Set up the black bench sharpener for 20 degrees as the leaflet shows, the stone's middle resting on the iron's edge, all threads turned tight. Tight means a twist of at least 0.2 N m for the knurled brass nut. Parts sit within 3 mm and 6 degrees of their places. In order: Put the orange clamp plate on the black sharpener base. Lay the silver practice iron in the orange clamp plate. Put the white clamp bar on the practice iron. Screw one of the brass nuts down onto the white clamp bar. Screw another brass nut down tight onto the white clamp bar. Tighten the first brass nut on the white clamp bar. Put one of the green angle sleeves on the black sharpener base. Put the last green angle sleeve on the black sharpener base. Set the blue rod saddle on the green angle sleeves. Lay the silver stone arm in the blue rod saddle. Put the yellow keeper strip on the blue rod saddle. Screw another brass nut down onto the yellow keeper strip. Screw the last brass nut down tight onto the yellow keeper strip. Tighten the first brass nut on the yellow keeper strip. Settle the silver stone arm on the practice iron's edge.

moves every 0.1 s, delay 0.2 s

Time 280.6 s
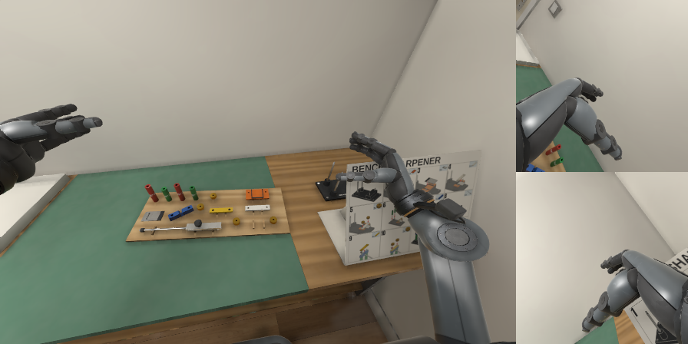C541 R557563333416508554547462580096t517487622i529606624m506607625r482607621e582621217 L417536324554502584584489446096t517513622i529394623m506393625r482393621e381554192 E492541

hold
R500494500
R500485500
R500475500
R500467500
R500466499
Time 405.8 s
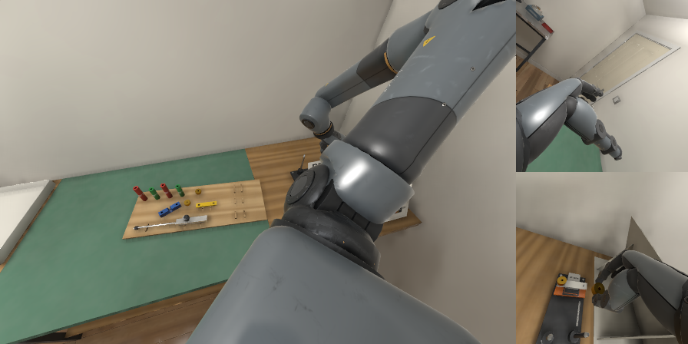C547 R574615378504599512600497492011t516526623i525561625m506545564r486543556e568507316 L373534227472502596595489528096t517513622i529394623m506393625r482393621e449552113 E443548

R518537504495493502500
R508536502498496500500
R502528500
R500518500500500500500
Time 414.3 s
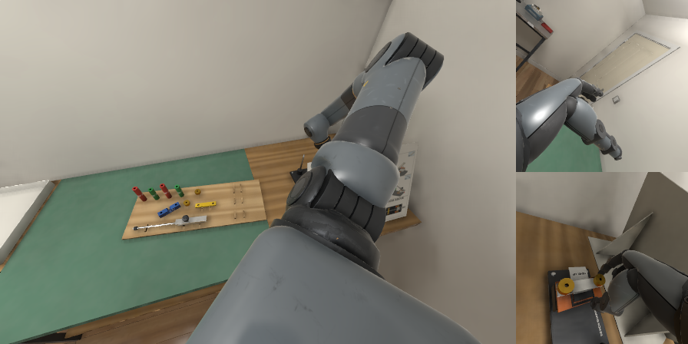C547 R579642382500600500589500454028t517520623i527585626m506544575r487540567e564528335 L373534227472502596595489528096t517513622i529394623m506393625r482393621e448552113 E443548

R496500511i499487498 L498501500
R510501515
R519501515i500498500 L502499501
R523501513i500504501 L502499501
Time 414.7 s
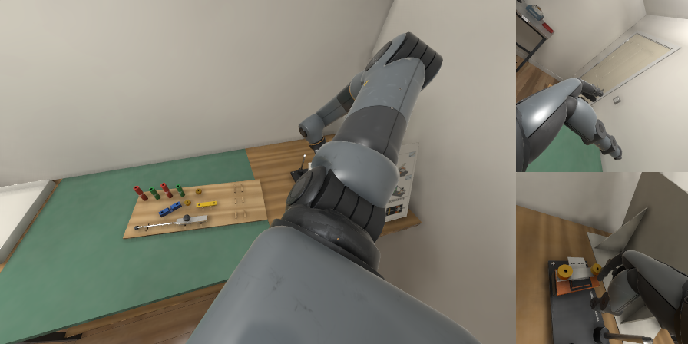C547 R575641382500600500589500454020t517520623i525568623m506544575r487540567e565528335 L373534227472502596595489528096t517513622i529394623m506393625r482393621e450552113 E443548

R522502510i501509502 L502499502
R513502500i501511503
R501500491i501508502 L500500501
R490499487i500503501
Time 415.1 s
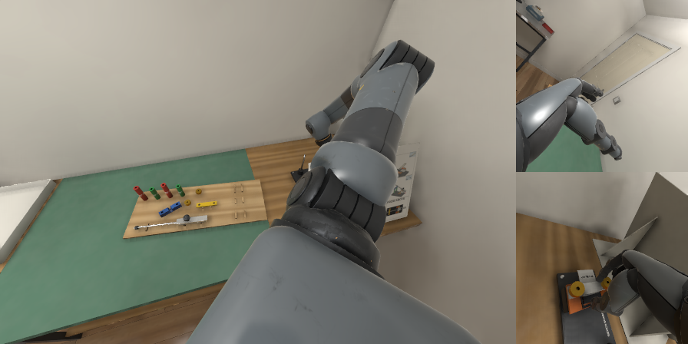C547 R583642387500600500589500454020t517520623i526569624m506544575r487540567e564531337 L373534227472502596595489528096t517513622i529394623m506393625r482393621e449552113 E443548

R481499486 L499500498
R476500485
R477500488i499489499
R484500500i499485498 L497502498
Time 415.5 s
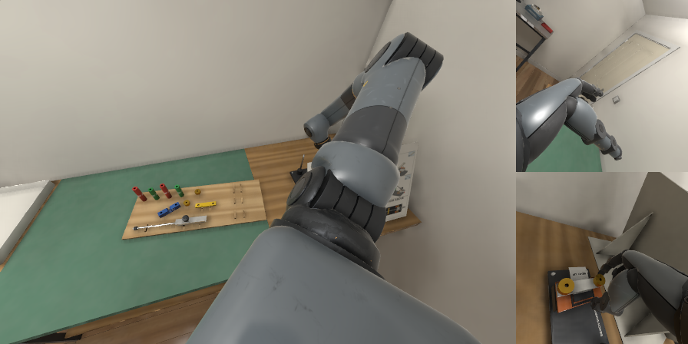C547 R579642382500600500589500454028t517520623i527584626m506544575r487540567e564528335 L373534227472502596595489528096t517513622i529394623m506393625r482393621e448552113 E443548

R495500511i499486498
R509501515
R520501515i500498500 L502499502
R523501513i500503501
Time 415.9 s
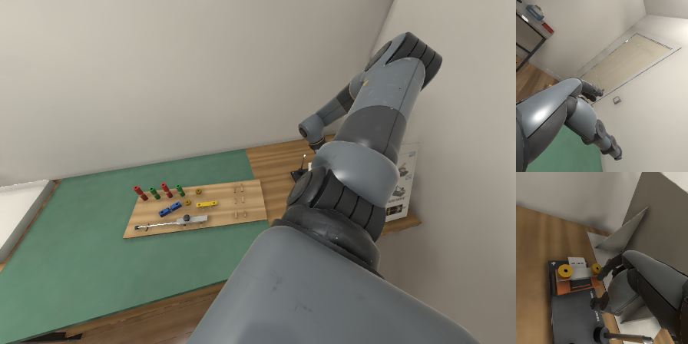C547 R575641383500600500589500454020t517520623i525568624m506544575r487540567e565528336 L373534227472502596595489528096t517513622i529394623m506393625r482393621e450552113 E443548

R521502509i501509502 L502499502
R512502500i501511502
R503500491i501507501
R501499488
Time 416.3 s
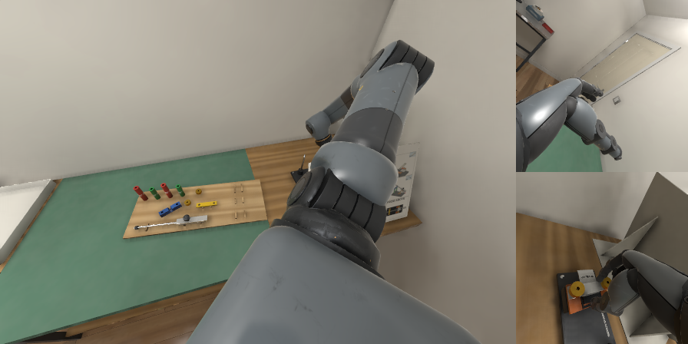C547 R583642387500600500589500454020t517520623i525568624m506544575r487540567e564531337 L373534228472502596595489528096t517513622i529394623m506393625r482393621e449552113 E443548

R503499488 L499500498
R504500491
R504500495
R503501497
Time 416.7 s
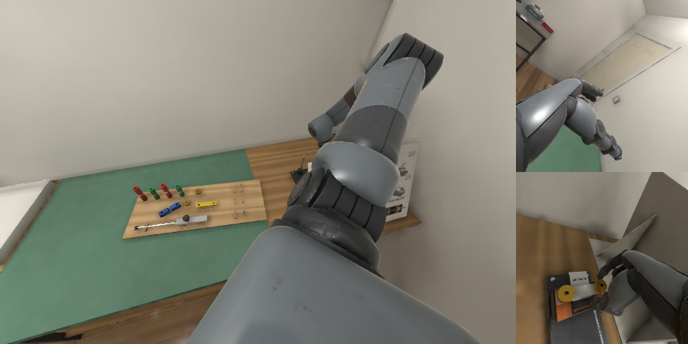C547 R584642383500600501589500454023t517520623i526574625m506544575r487540567e565528335 L373534227472502596595489528096t517513622i529394623m506393625r482393621e449552113 E443548

L500500500
hold
hold
R488500500
R476501500
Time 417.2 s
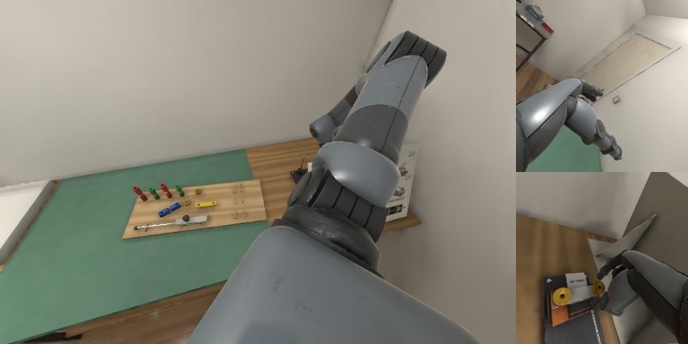C547 R585642381500600500589500454023t517520623i526574625m506544575r487540567e565528335 L373534227472502596595489528096t517513622i529394623m506393625r482393621e449552113 E443548

R475501496i500499500
R478501493i499492499
R487500500i499488499
R497499510i499489499 L498501500
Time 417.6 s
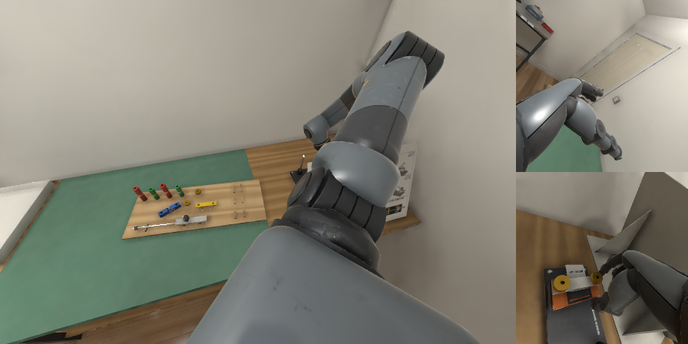C547 R578642380500600500589500454027t517520623i527583625m506544575r487540567e564528335 L373534227472502596595489528096t517513622i529394623m506393625r482393621e448552113 E443548

R509500515i499493499
R519500518i500495500 L502499502
R526502518i500503501
R524503513i501511503
